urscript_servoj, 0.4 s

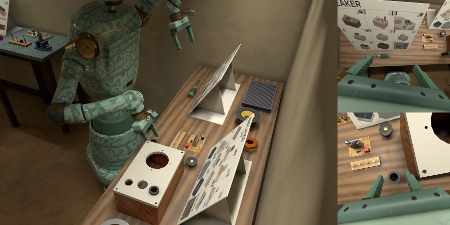R joints 38 62 -37 121 -157 93 12, 489 -315 93, 41 5 -91, 10 -100 -1, 58. L joints -19 136 54 137 -98 73 53, 409 167 331, 42 -7 -90, -16 -99 0, 110. Torso joints 273. Base. Camera 972 -1092 963, -36 70 -62, 88 47 0
servoj([0.6606, 1.0774, -0.6461, 2.1083, -2.7456, 1.6241, 0.2066]) # right
rq_move(120) # right
servoj([-0.3298, 2.3748, 0.9448, 2.3899, -1.7171, 1.2722, 0.9334]) # left
rq_move(0) # left
set_torso([0.273])
set_base([0.000, 0.000, 0.0000])

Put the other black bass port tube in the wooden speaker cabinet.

servoj([0.6427, 1.0724, -0.6483, 2.1000, -2.7544, 1.6022, 0.2139]) # right
set_base([0.000, 0.000, 0.0001])
